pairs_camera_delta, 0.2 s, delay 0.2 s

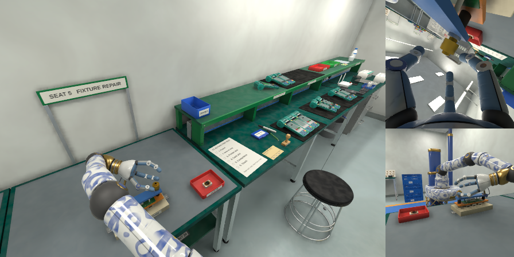R -160 205 748, 96 28 8, 9 -55 83, 66, tips 0 -62 148, 26 15 151, -26 15 151. Base. Camera 723, 0 -84 -54

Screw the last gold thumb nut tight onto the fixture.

position x=+1 y=+7 z=+6 grip=-13 thumb thumb_x=+0 thumb_y=+4 thumb_z=-1 index index_x=-8 index_y=-5 index_z=-3 middle middle_x=+8 middle_y=-5 middle_z=-3 | base forward=+0 left=+0 turn_left=+0.0
